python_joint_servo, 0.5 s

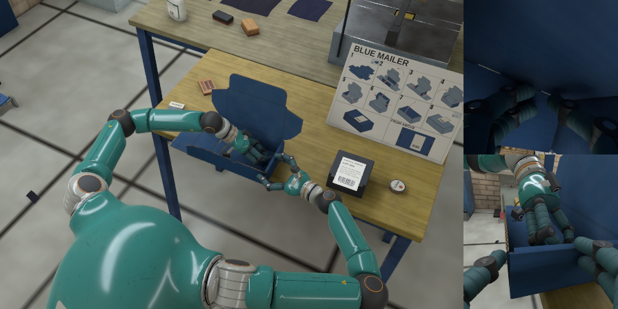R joints 72 83 -46 110 163 -30 -6, 540 -107 861, 25 95 -19, 96 -21 18, 75, tips 0 -46 145, 12 44 146, -12 49 146. L joints 102 52 -60 100 -103 47 111, 599 -61 824, 32 -69 -65, 81 56 -19, 11, tips 0 15 145, 12 -14 146, -12 -11 145. Torso joints 298. Base. Camera -269 -468 1976, 55 34 -77, 52 -86 -1
right.servo_j([1.250, 1.440, -0.811, 1.918, 2.837, -0.524, -0.113])
right.gripper.move(0.075)
right.move_thumb(0.000, -0.046, 0.145)
right.move_index(0.012, 0.044, 0.146)
right.move_middle(-0.012, 0.049, 0.146)
left.servo_j([1.784, 0.903, -1.052, 1.750, -1.794, 0.824, 1.932])
left.gripper.move(0.011)
left.move_thumb(0.000, 0.015, 0.145)
left.move_index(0.012, -0.014, 0.146)
left.move_middle(-0.012, -0.011, 0.145)
torso.move(0.298)
base.move(0.000, 0.000, 0.000)

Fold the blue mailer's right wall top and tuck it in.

right.servo_j([1.098, 1.338, -0.649, 1.887, 2.863, -0.567, -0.153])
right.gripper.move(0.074)
right.move_thumb(0.000, -0.046, 0.146)
right.move_index(0.012, 0.043, 0.146)
right.move_middle(-0.012, 0.047, 0.147)
left.servo_j([1.790, 0.897, -1.052, 1.749, -1.797, 0.827, 1.939])
left.gripper.move(0.017)
left.move_middle(-0.012, -0.021, 0.148)
torso.move(0.297)
